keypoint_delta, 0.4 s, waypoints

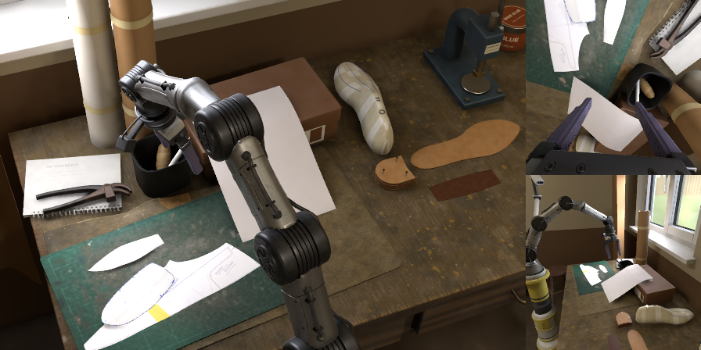R -122 1218 1111, 22 95 21, -68 0 73, 80. Camera 2148, 2 75 66, 100 -3 0

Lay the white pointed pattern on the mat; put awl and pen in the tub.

R506497495496502494496502494
